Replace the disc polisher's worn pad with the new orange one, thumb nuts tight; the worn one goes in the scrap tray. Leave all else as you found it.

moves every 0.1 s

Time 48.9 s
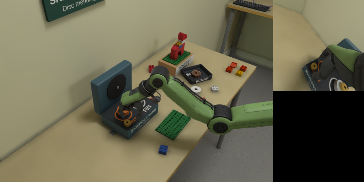C540 R496683426500600500401500513027t515518624i515576625m506544574r490540566e580672410

R491520500500499500500
R494521500t500504500i500496500
R497517500t500505500i500495500
R499511500i500495500
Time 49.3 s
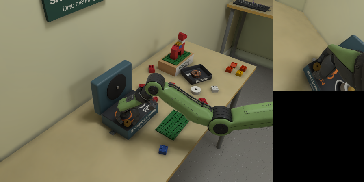C540 R492692426500600500401500512023t515521624i515573625m506544574r490540566e581673410

R500505500t500504500i500495500
Rt500503500i500495500
Rt500503500i500495500
Rt500503500i500495500
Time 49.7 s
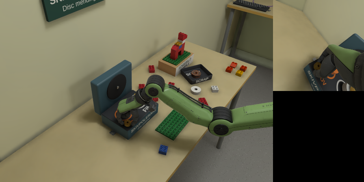C540 R492693426500600500401500512016t515525624i515568626m506544574r490540566e581674410

Rt500504500i500494500
Rt500502500i500497499
R500500500t500507498i501492497m500500498r500500498
R500495500t501513497i502487496m500500497r500500497
